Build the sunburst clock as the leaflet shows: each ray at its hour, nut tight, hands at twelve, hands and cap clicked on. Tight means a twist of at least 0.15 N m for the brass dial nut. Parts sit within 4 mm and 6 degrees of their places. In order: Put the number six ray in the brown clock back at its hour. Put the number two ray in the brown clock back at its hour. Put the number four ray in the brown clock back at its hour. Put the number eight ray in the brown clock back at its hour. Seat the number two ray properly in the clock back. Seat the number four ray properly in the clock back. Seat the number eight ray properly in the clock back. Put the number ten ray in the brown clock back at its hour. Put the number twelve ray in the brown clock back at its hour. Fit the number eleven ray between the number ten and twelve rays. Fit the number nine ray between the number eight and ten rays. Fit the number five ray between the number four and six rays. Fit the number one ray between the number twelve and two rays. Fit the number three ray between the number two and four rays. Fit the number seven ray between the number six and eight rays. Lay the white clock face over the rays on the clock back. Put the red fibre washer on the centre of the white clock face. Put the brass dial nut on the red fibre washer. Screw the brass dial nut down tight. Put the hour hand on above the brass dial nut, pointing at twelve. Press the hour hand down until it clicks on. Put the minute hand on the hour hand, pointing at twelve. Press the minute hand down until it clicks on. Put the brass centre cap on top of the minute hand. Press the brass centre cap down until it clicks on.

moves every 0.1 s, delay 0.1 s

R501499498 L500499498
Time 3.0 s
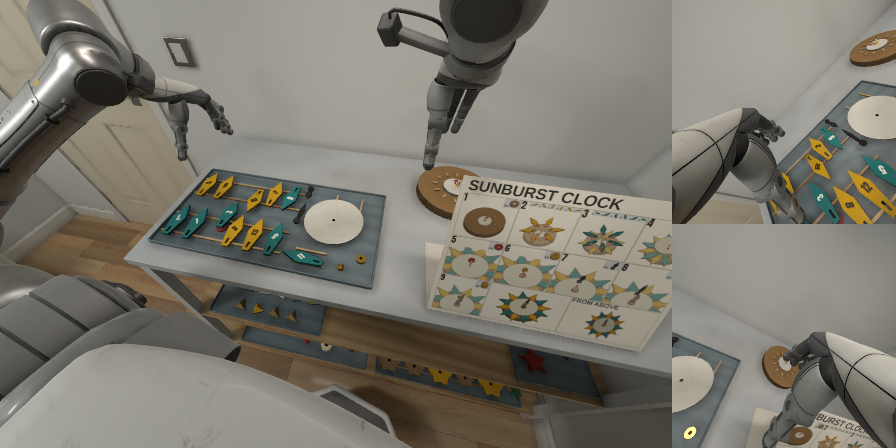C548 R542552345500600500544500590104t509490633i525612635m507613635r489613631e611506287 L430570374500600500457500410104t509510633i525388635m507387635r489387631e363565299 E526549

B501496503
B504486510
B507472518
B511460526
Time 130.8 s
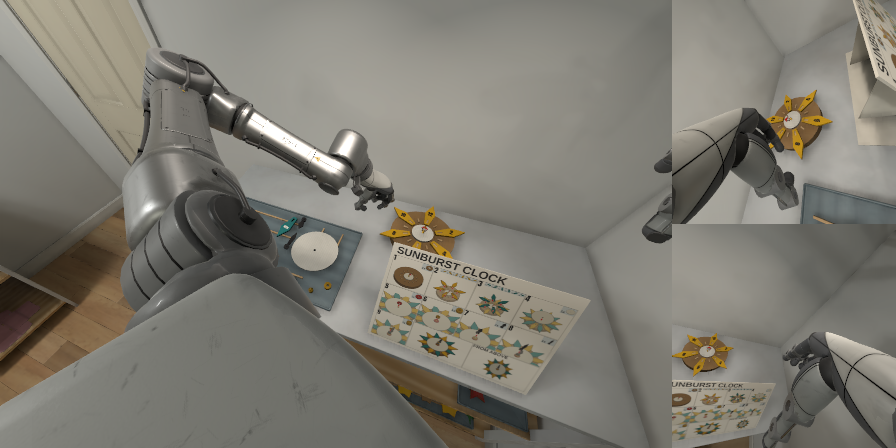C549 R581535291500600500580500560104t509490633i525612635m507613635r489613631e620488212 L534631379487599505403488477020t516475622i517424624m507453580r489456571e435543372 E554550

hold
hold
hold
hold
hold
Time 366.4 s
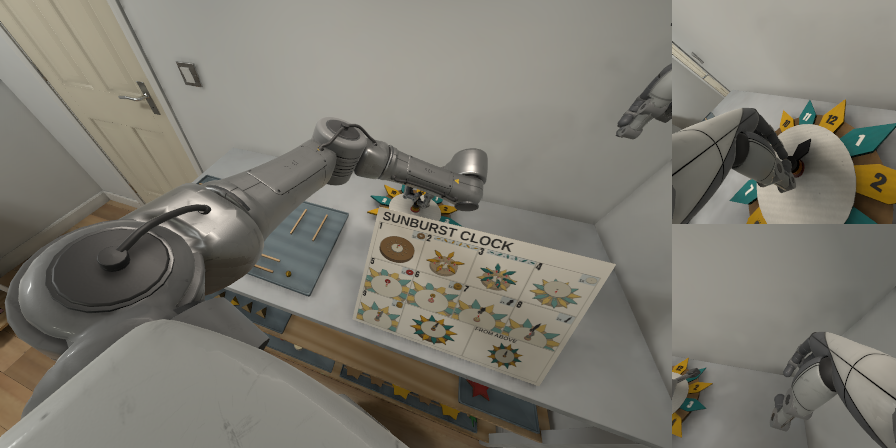C548 R629552357489599509565500576017t516528622i518574624m507547580r489544572e635513247 L567637399501600500565500424000t519457621i520441622m507454579r489456570e499563357 E535548

L498503500t500496499i501505498m500500497r500500497
L499504500t500497500i500502500m500500497r500500497
L499505500t500497500m500500497r500500497
Lt500497500m500500497r500499497
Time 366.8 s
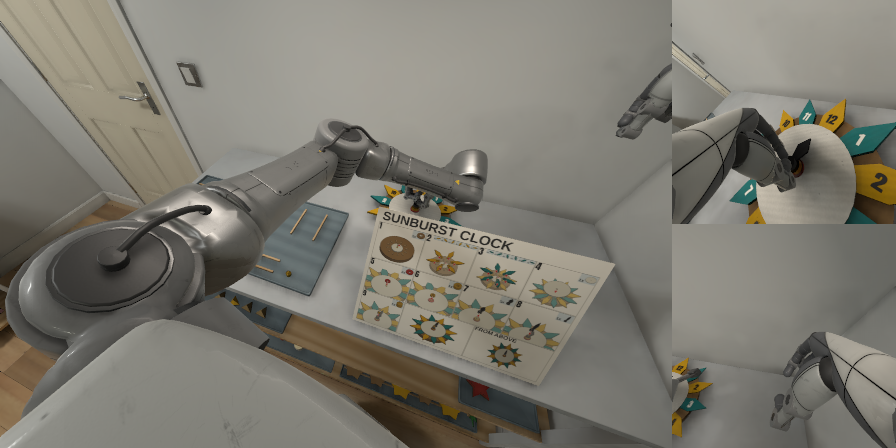C548 R629552357489599509565500576017t516528622i518574624m507547580r489544572e635513248 L567638399500600500565500424000t519457621i520442622m507453574r489456565e500564357 E535548

Lt500498500i500502500m500500497r500499497
L498503499t500499500i500500501m500499498
Lt500500501r500499500
Lt499502501i499498501m500500502r500500503
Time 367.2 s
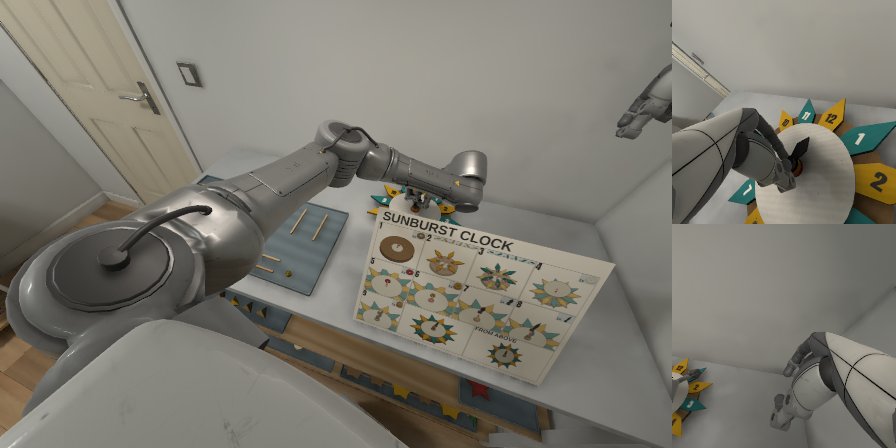C548 R629552357489599509565500576017t516528622i518574624m507547580r489544572e635513247 L567639399500600500565500424000t518458621i520441622m507453571r489455562e500564356 E535548

L498504499m500500505r500501505
L498507499m500500505r500501505
L498509499m500500504
L498510499t500498500i500501500
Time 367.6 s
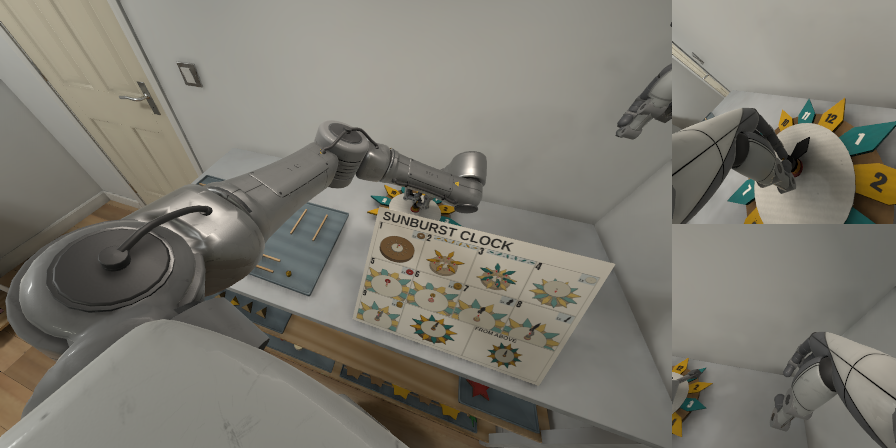C548 R629552357489599509565500576017t516528622i518574624m507547580r489544572e635513248 L567639400500600501565500424000t518459621i519441622m507453575r489456568e500565356 E535548

L497510499t500495499i500504499m500500499r500500499e505504497
Lt500490498i501508498m500500497r500500497
L498509499t501485495i502513495m500500497
L499509500t501485495i502513494m500500497r500500497
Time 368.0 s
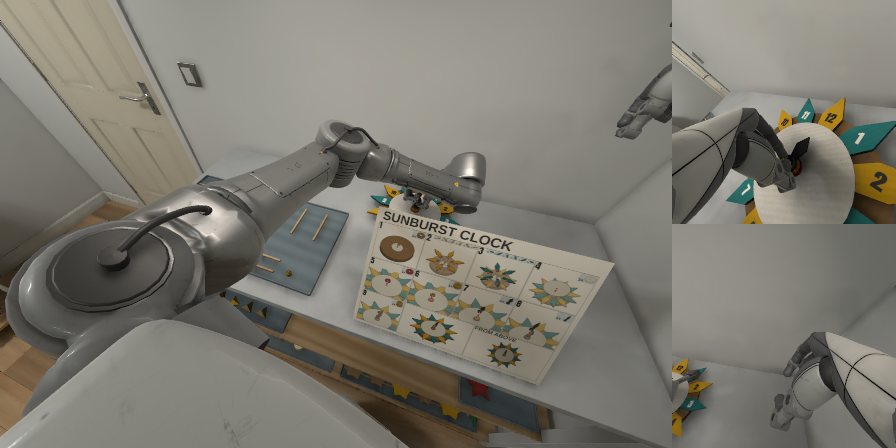C547 R629552357489599509565500576017t516528622i518574624m507547580r489544572e635513248 L567640400500600501566500424000t519458620i520442621m507453574r489456566e501564357 E535548

L499507500t501487496i502511495m500500497r500499497
L498505499t501489497i501509496m500500497
L498502499t500491498i497507497m500500497r500499497
L498498499t500493498i499506498m500499498
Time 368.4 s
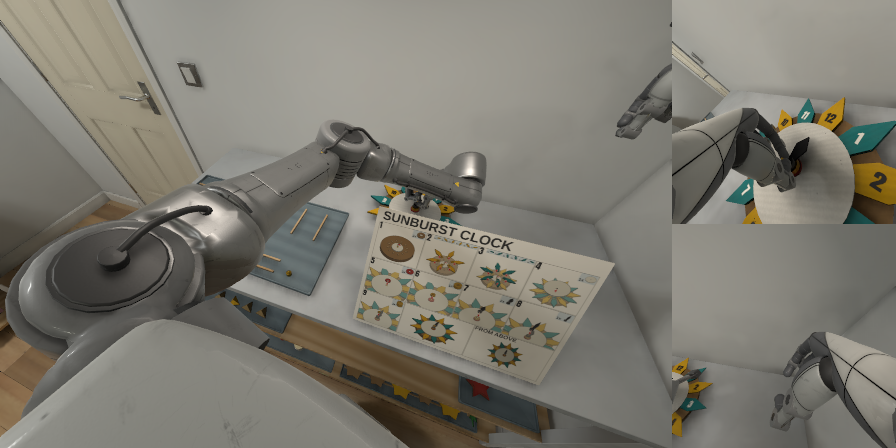C547 R629552357489599509565500576017t516528622i518574624m507547580r489544572e635513248 L567639400500600500565500424000t519457620i521443621m507453570r489455563e501564356 E535548

L497495499t500495499i500504499m500499498r500499498
L497493498t500496499i501502499m500499499
L498493498t499498500i500501500r500499500
Lt499502500i499497501m500500503r500501503
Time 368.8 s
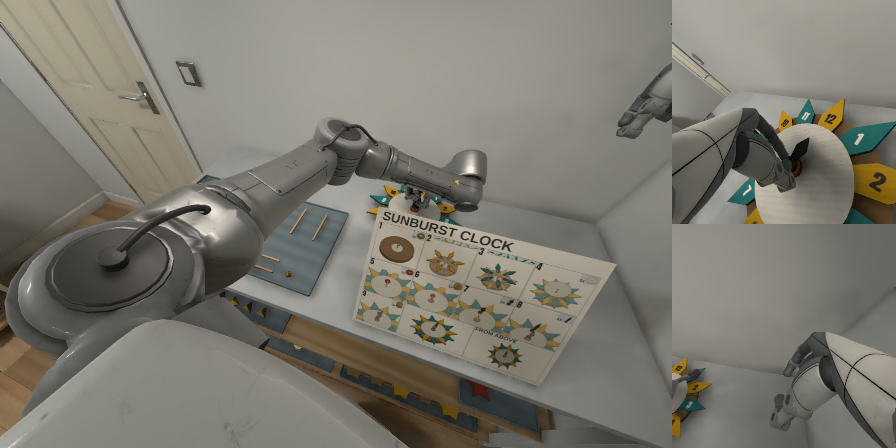C548 R629552357489599509565500576017t516528622i518574624m507547580r489544572e635513247 L566638399500600500565500424000t518458622i520441623m507452568r489454560e499563356 E535548

L499497499i499498501m500501506r500502505
Lm500501507r500502506
L499498499i500499500m500500502r500501505
L498490499t499503500i499497500m500500502
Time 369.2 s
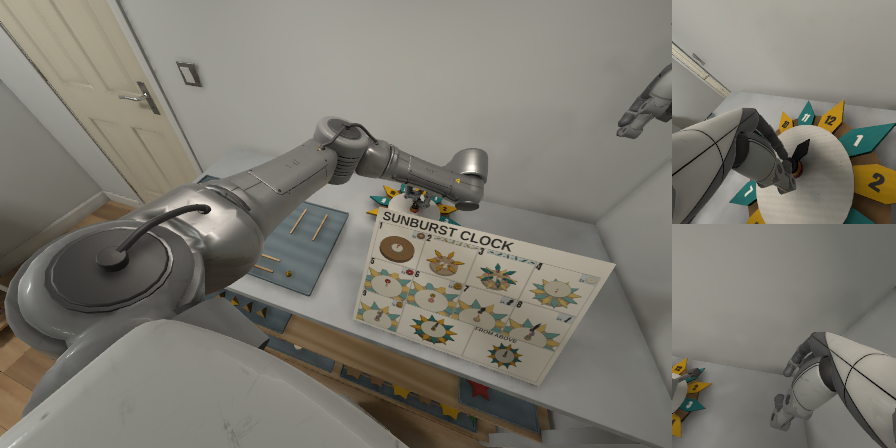C548 R629552357489599509565500576017t516528622i518574624m507547580r489544572e635513247 L567637399500600500565500424000t518460622i519439624m507453574r489456566e500563357 E535548

L494479500t499508500i499492500m500500502r500500503
L477473501t498511500i498489500m499499504r500501503
L458472503i499491500m500500502e460479519
L444479505499500499500m500500502
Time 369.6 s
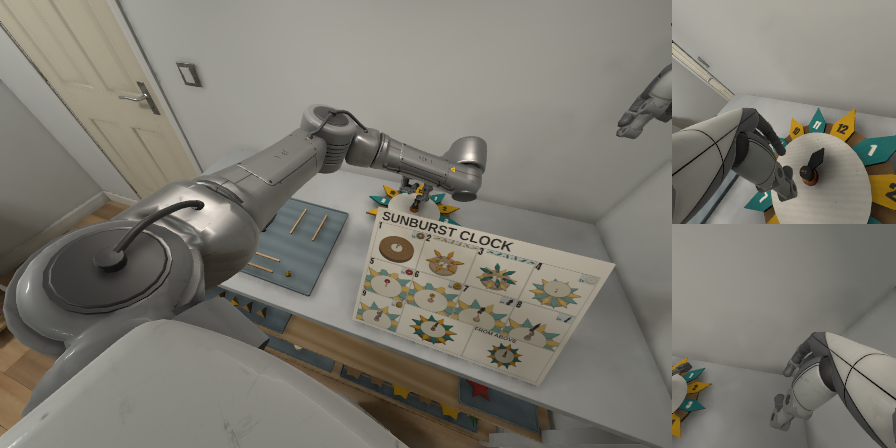C548 R629552357489599509565500576017t516528622i518574624m507547580r489544572e635513247 L560628399500600501565500424012t517469622i518429624m507452577r489457570e493558360 E535548

L437488507m500500502
L435495509m500500502
L436498511499500500500e442491506
L436499512m500500501e443490502
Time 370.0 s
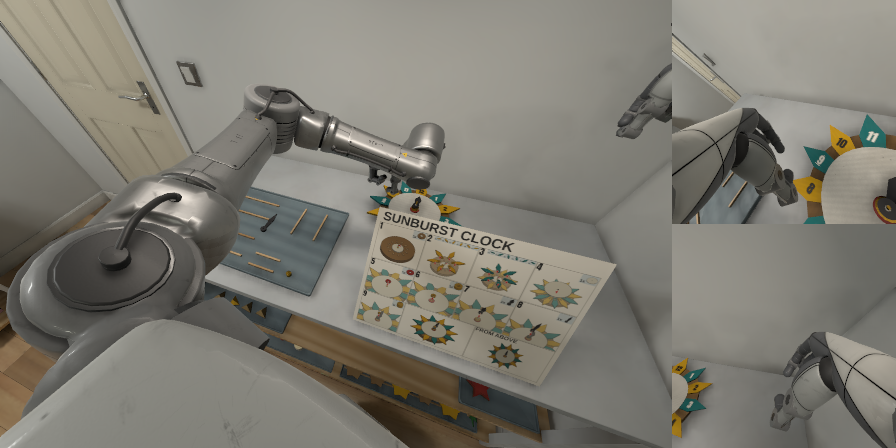C548 R629552357489599509565500576017t516528622i518574624m507547580r489544572e636513247 L535624403501600500565499424016t516471622i518426624m507453579r489457571e468552367 E535548

L436499512499499499500e446490499
L436501509
L436501505
L436504498499500500500
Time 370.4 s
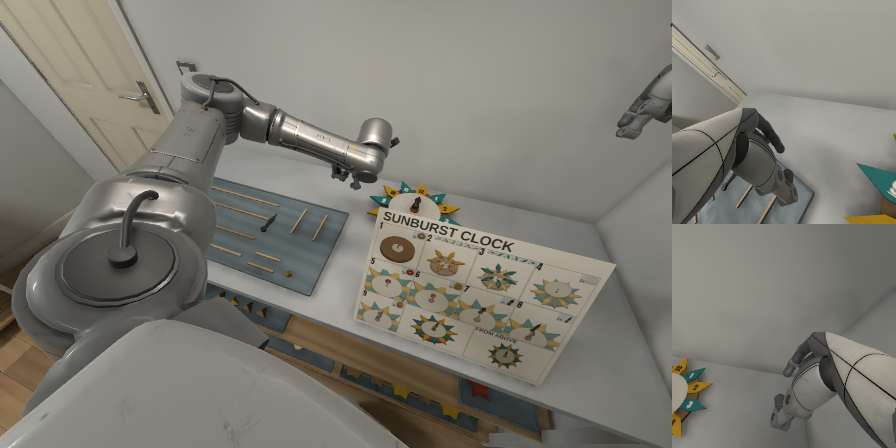C548 R629552357489599509565500576017t516528622i518574624m507547580r489544572e636513247 L507624408503600500566498425016t516471622i518426624m507453580r489457571e442547366 E535548

L437506492
L439508485499500499500e451489481
L441509480e455487479
L442510476
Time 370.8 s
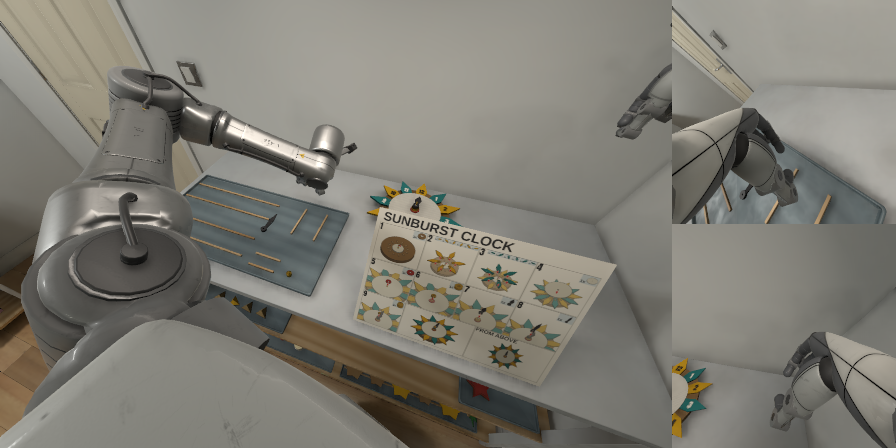C548 R629552357489599509565500576017t516528622i518574624m507547580r489544572e636513247 L480628403504600499565496424016t516471622i518426624m507453580r489457571e418543359 E535548

L444512474
L445516472
L447519472500500499500
L453524473
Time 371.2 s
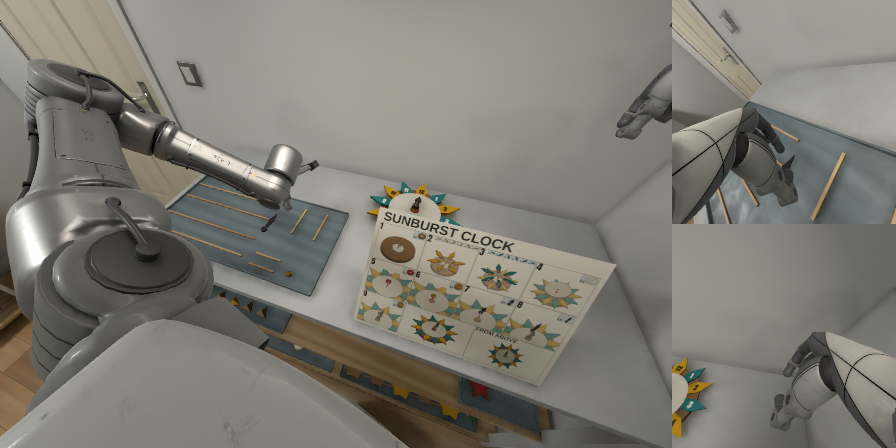C548 R629552357489599509565500576017t516528622i518574624m507547580r489544572e636513247 L455634392504600499565496424016t516471622i518426624m507453580r489457571e400538347 E535548

L460528476
L475526484
L488521492
L497511497
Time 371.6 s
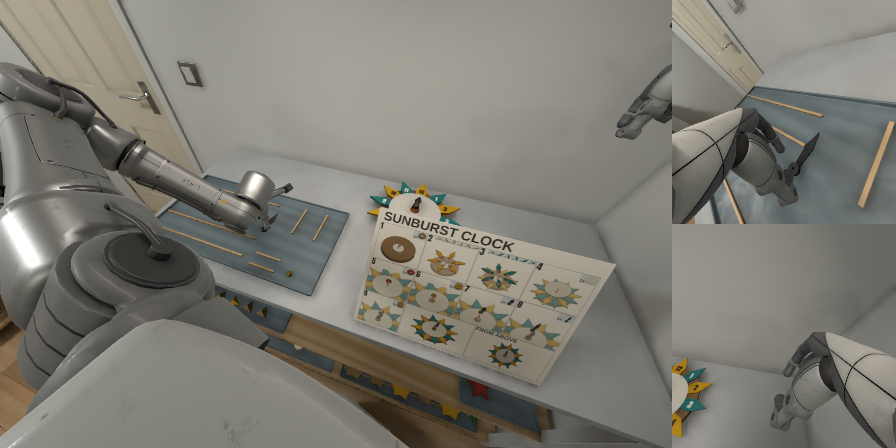C548 R629552357489599509565500576017t516528622i518574624m507547580r489544572e636514248 L441646384505600498565496424016t516471622i518426624m507453580r489457571e391538340 E535548

hold
L500499498
hold
hold
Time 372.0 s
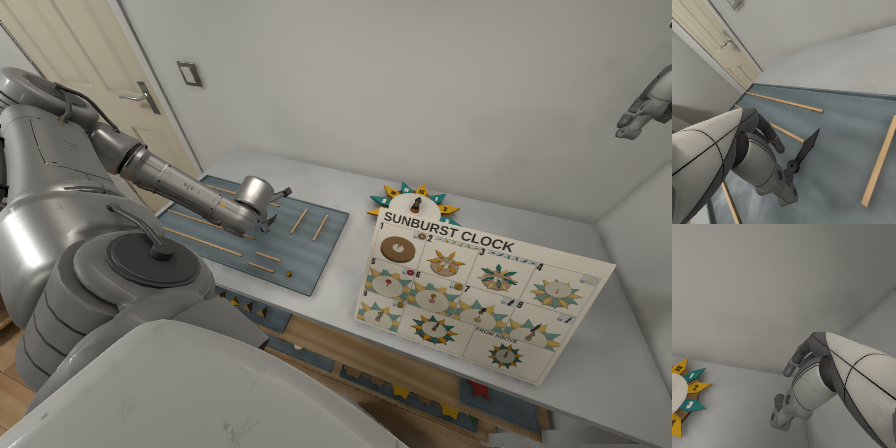C548 R629552357489599509565500576017t516528622i518574624m507547580r489544572e636514247 L440648384505600498565496424016t516471622i518426624m507453580r489457571e391539340 E535548

hold
L501498499
L502498499
hold
hold
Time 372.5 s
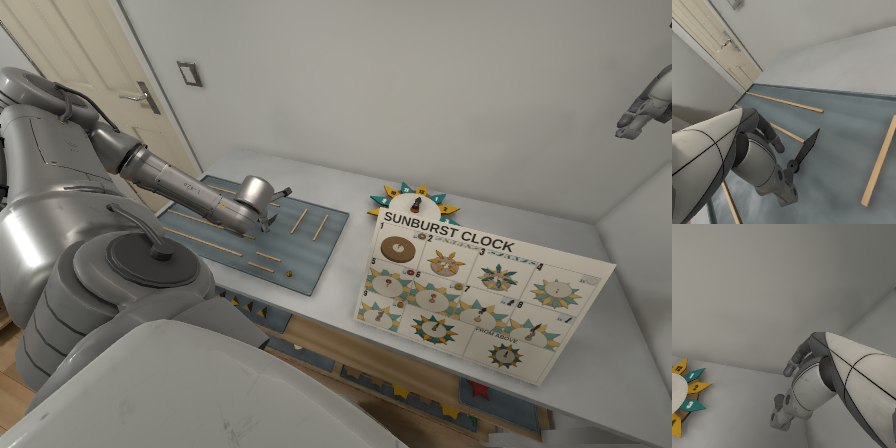C548 R629552357489599509565500576017t516528622i518574624m507547580r489544572e636513247 L440647384505600498565496424016t516471622i518426624m507453580r489457571e391539340 E535548

hold
L500506498500500501500
L501513497500499502500
L501514497501499502500
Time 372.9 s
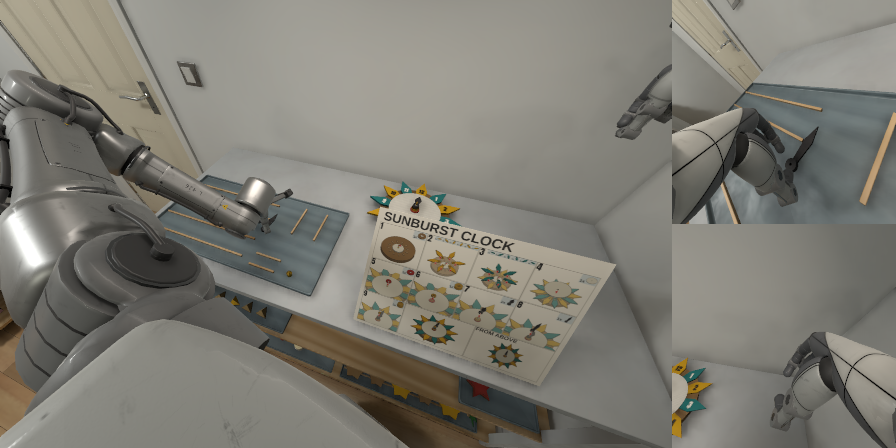C548 R629552357489599509565500576017t516528622i518574624m507547580r489544572e636513248 L441650384504600498565496425016t516471622i518426624m507453580r489457571e392540341 E535548

L501511498501500502500
L500505498
hold
hold
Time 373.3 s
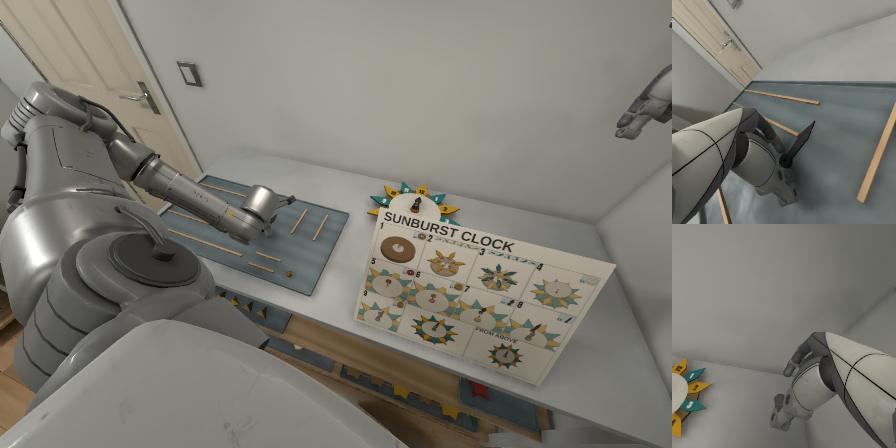C548 R629552357489599509565500576017t516528622i518574624m507547580r489544572e636514247 L441653383502600499566498425016t516471622i518427623m507453580r489457571e393544342 E535548

hold
Lt500499500i500501500
Lt500496500i500504500
hold
Lt501496501i501504501
Lt501496501i501504501
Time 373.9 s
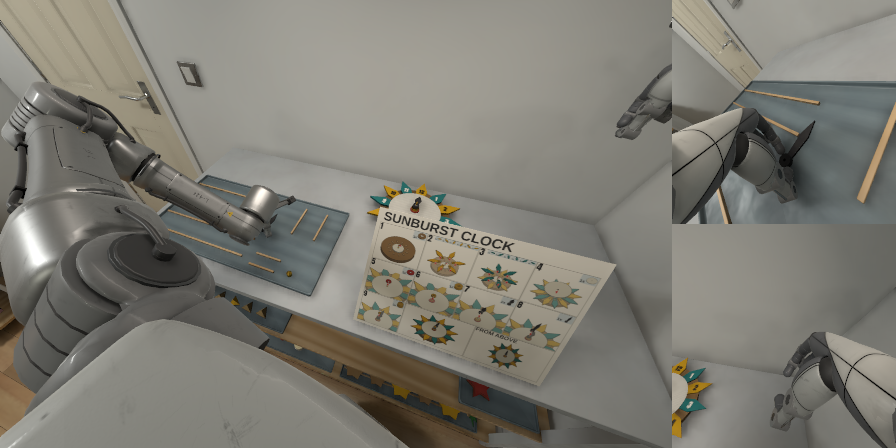C548 R629552357489599509565500576017t516528622i518574624m507547580r489544572e636514248 L441653383502600499566498425011t517468622i518430623m507453580r489457571e393544343 E535548

Lt501495500
Lt501494500i500504501
Lt500499499i499500500
Lt500497499i500503499m500500499
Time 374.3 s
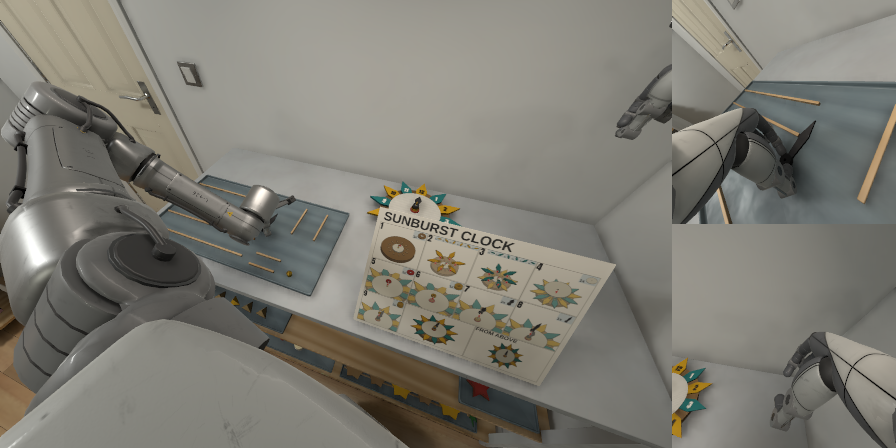C548 R629552357489599509565500576017t516528622i518574624m507547580r489544572e636514248 L441653384502600499566499425005t517464623i518432624m507453580r489457571e393544343 E535548

Lt500494497i501506497m500500496r500500497
L500499498t500494498
L501490499t500495498m500500497r500500497
L503477501t500495499m500500497r500500497
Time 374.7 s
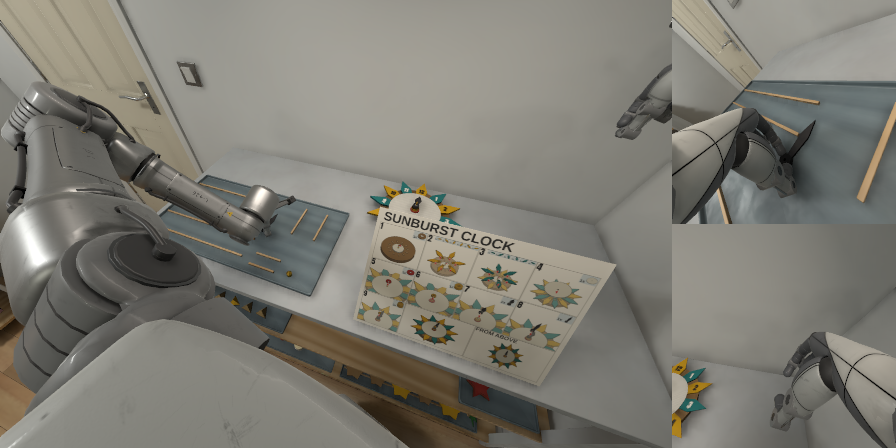C548 R629552357489599509565500576017t516528622i518574624m507547580r489544572e636513247 L441653383502600499566498425004t517463622i519433623m507453576r489457568e393544342 E535548

L512463506t500495499m500500497r500500497
L524455513t500495499m500500497r500500497
L537460521500501500500t500495498m500500497r500499497
L547469527
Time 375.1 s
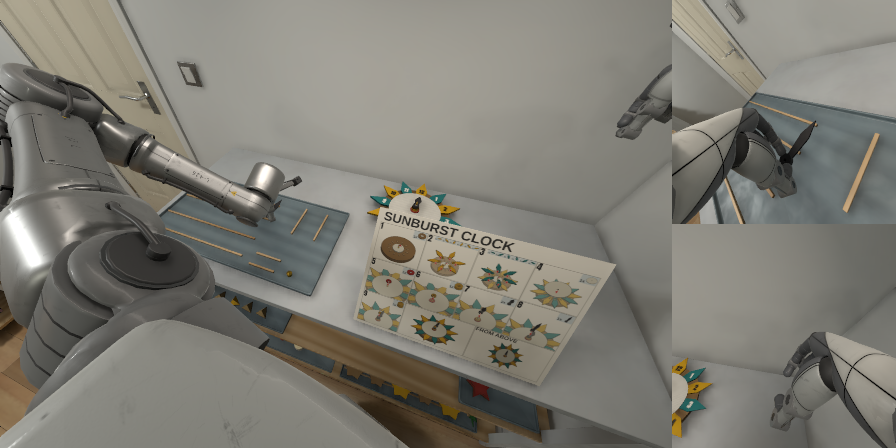C548 R629552357489599509565500576017t516528622i518574624m507547580r489544572e636514248 L448637388502600499566498425004t517463622i519433623m507453573r489457564e393538342 E535548

L553477530500501501500t500494498m500500497r500499498e536510529
L555482529500502501500e541510530
L557485526t500495499m500499497r500499498
L558487523t500495499
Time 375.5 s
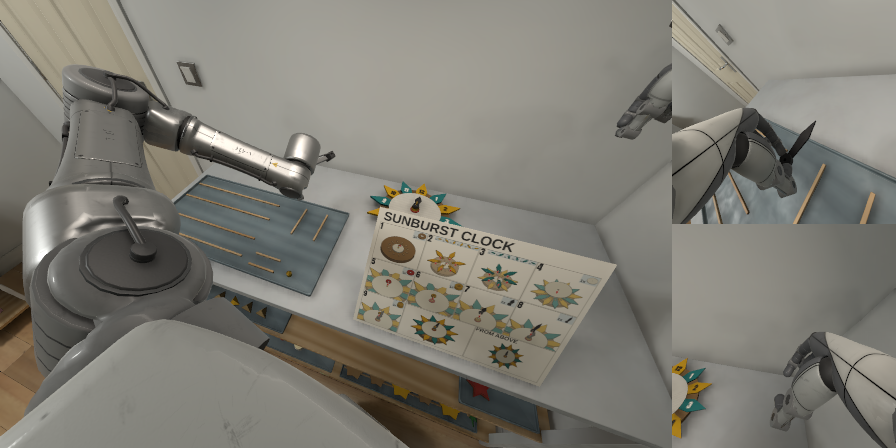C548 R629552357489599509565500576017t516528622i518574624m507547580r489544572e636514247 L471628401501600498564498423004t517463622i519433623m507453569r489456562e406541352 E535548

L560489517501501500500t500495498r500499499
L562491512t500494498r499498499
L564493504501501500500t500494498e557512518
L564494497501501500500t500495498e558510514
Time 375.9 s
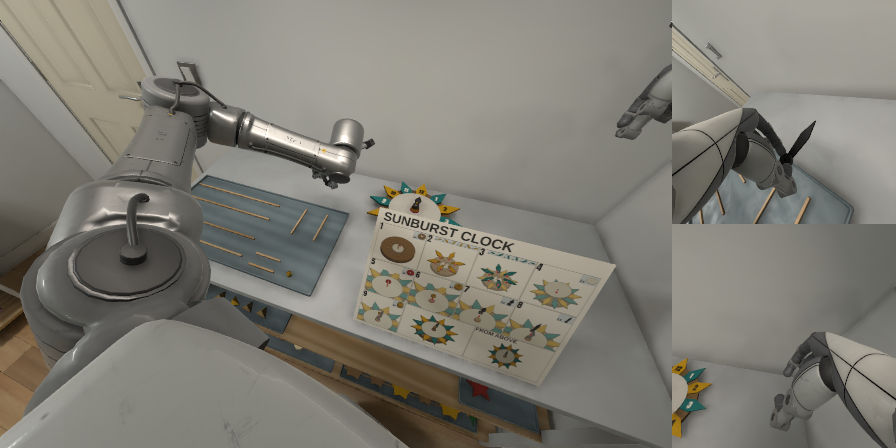C548 R629552357489599509565500576017t516528622i518574624m507547580r489544572e636513247 L497625409501600498563498423005t517463622i519433623m507452568r489454560e428547363 E535548

L563495491501501500500t500495498e558510510
L563496487501501500500t500495498e558509506
L562496486t500495498e559511502
L563496486501501500500t500495498e561510498
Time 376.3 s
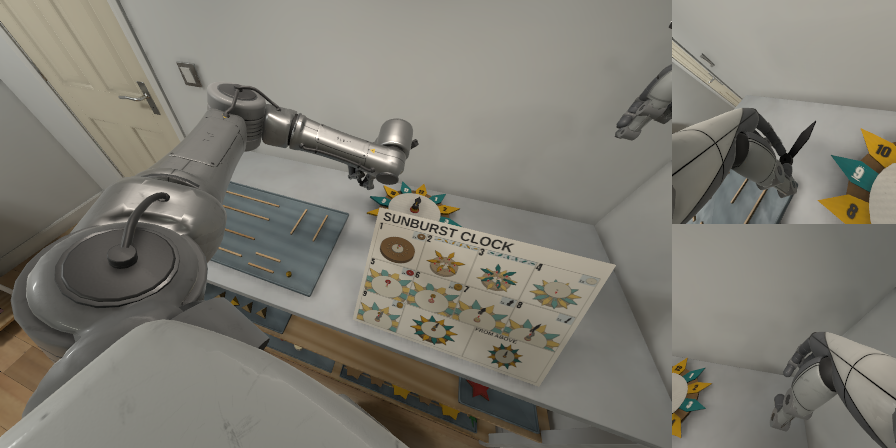C548 R629552357489599509565500576017t516528622i518574624m507547580r489544572e636513247 L525623405501600499562499422005t517463622i519433623m507452568r488453560e452551367 E535548

L563497487t500495499e563507494
L562498489t500495499e566507490
L559502491t500495499e563509485
L552507492t500494498e558510482
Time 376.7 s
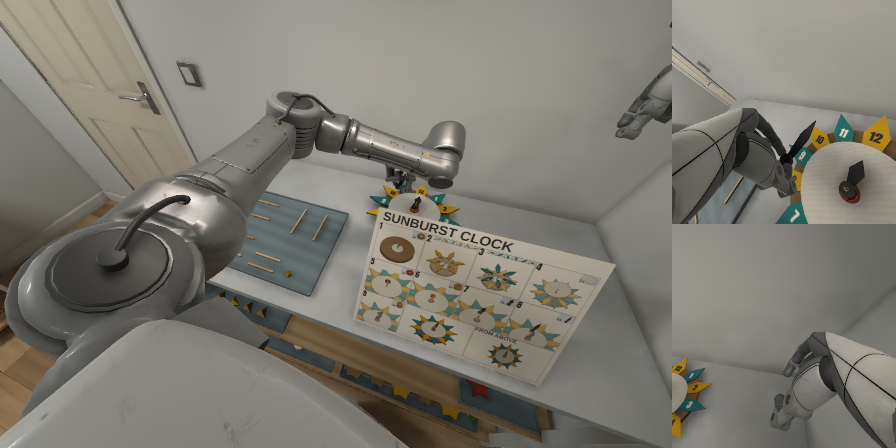C548 R629552357489599509565500576017t516528622i518574624m507547580r489544572e635513247 L553622401500600499562499422005t517463622i519433623m507452568r488453560e478554365 E535548

L535512494t500494498e541512484
L517514497t500494498
L504509499t500494498
L499503500t500495498
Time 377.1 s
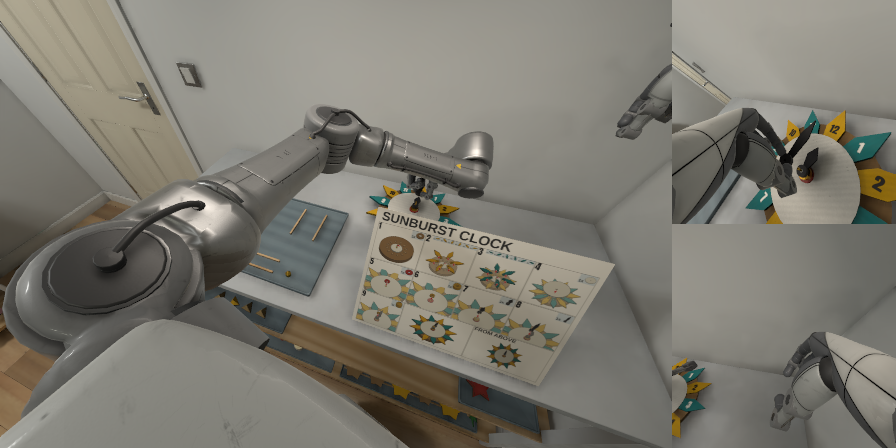C548 R629552357489599509565500576017t516528622i518574624m507547580r489544572e635513247 L566628399500600499562499421005t517463622i519433623m507452568r488453560e495558359 E535548

Lt499495498
Lt499495498
Lt499495498
Lt499494498
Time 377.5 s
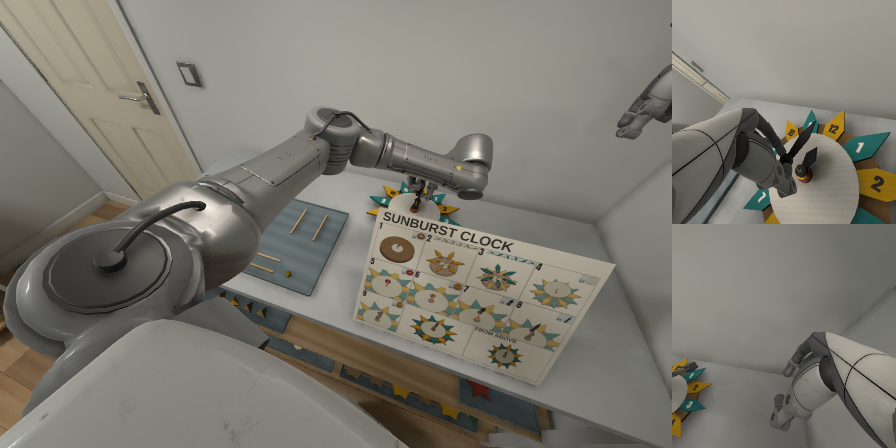C548 R629552357489599509565500576017t516528622i518574624m507547580r489544572e635513247 L566628399501600499562499421005t517463622i519433623m507452568r488453560e496559359 E535548

L498499500t499494498
L497499500t499494498
Lt499494498
L498499499t499494498i501505499
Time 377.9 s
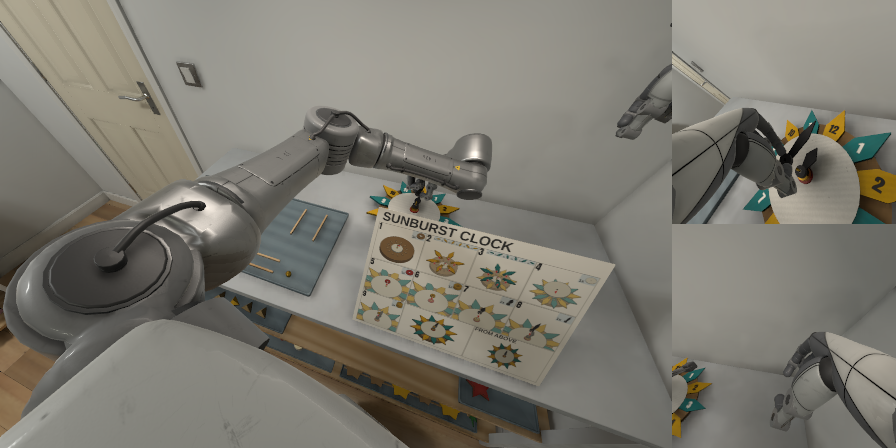C548 R629552357489599509565500576017t516528622i518574624m507547580r489544572e635513247 L566628399501600500562499421005t517463622i519433623m507452568r488453560e495559359 E535548

Lt499494498
Lt499495498
L499502499500500499500t499495498
L499508498499499497500t499494498
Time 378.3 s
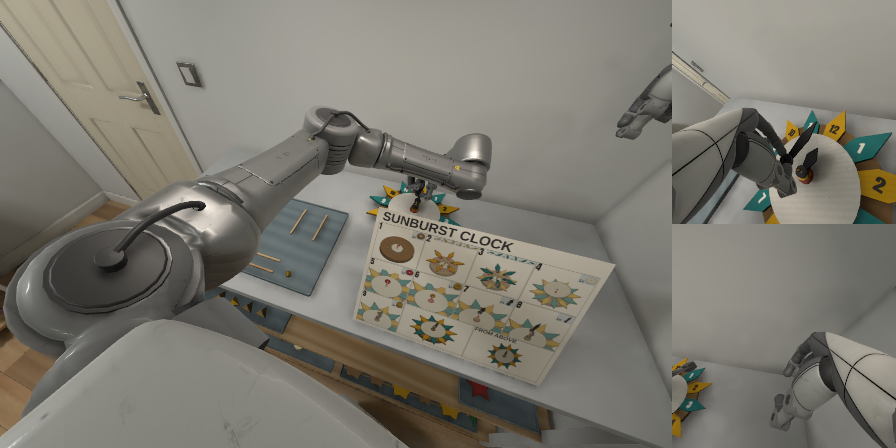C548 R629552357489599509565500576017t516528622i518574624m507547580r489544572e635513247 L566628399501600500562499421005t517463622i519433623m507452568r488453560e495559359 E535548

L498513497498498496500t499494498
L498514497498498495500t499494498
L499510498499499495500t499494498
L499505498t499494498
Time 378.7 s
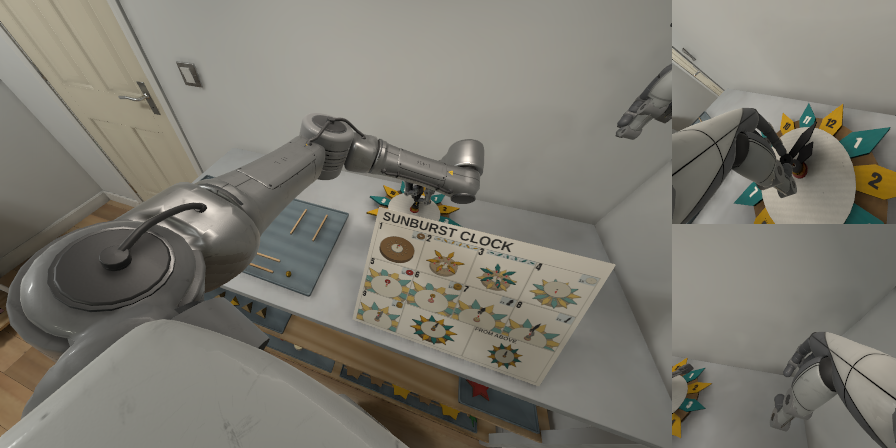C548 R629552357489599509565500576017t516528622i518574624m507547580r489544572e635513247 L566634398507600497563493423005t517463622i519433623m507452568r488453560e493562359 E535548

L499502499t499494498
L499504499t499494498
L499504499t499494498
Lt499495498
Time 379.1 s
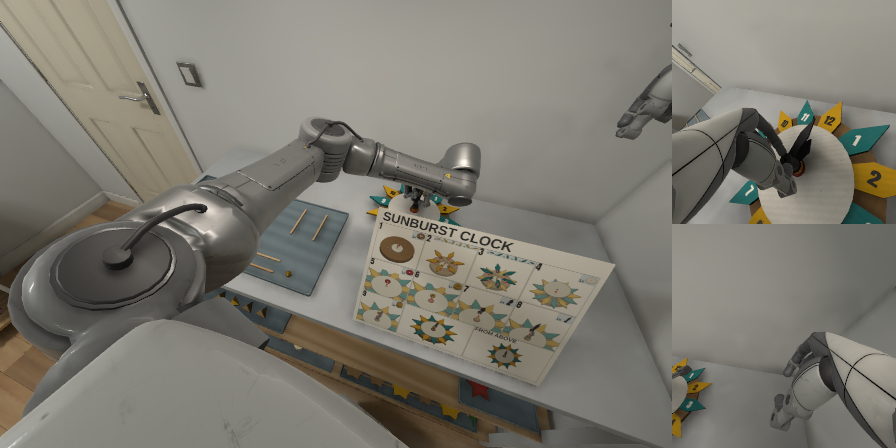C548 R629552357489599509565500576017t516528622i518574624m507547580r489544572e635513247 L566636398508600497563492423005t517463622i519433623m507452568r488453560e493564359 E535548

Lt499495498
Lt499495498
Lt499495499
L499500499500499500500t499495499
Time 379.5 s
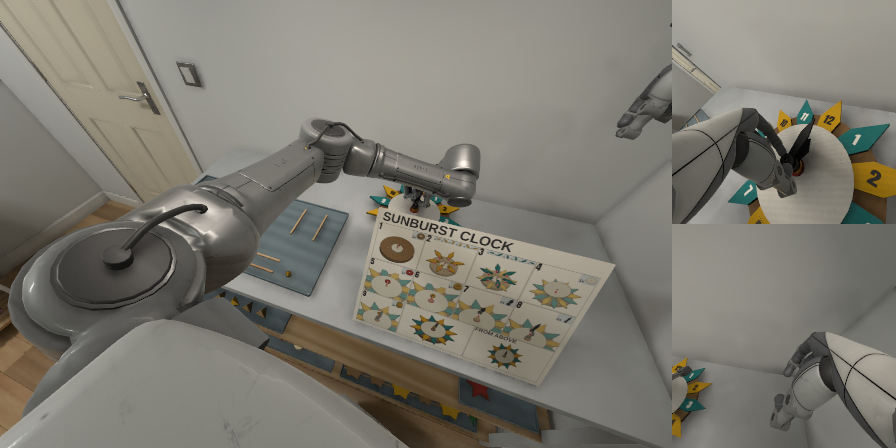C548 R629552357489599509565500576017t516528622i518574624m507547580r489544572e635513247 L566636398508600497563493423005t517463622i519433623m507452568r488453560e493564359 E535548

L499502499500497500500t499495498
L499503499500497500500t499494498
L499504499500498500500t499494498
L498503499500498500500t499494498
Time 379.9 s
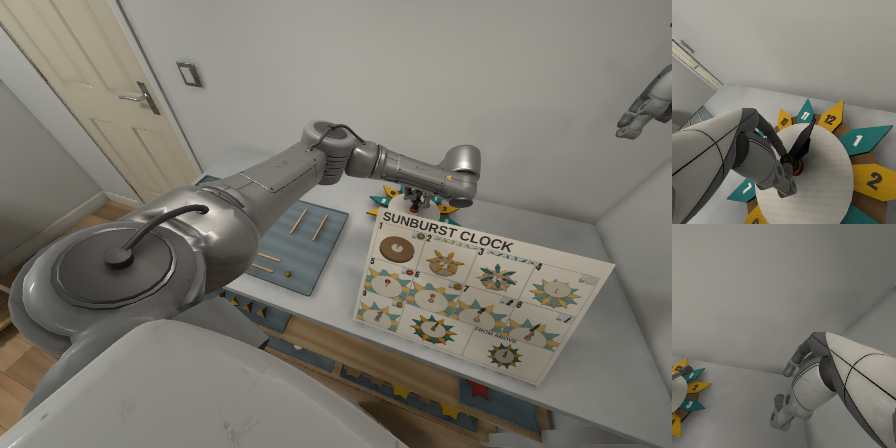C548 R629552357489599509565500576017t516528622i518574624m507547580r489544572e635513247 L566638398508600497566493425005t517463622i519434623m507452568r488453560e494565359 E535548

L498501499t499495498
Lt499495498
Lt499495499
Lt499494499
Lt499497499i500502499
Lt500500499i500500501
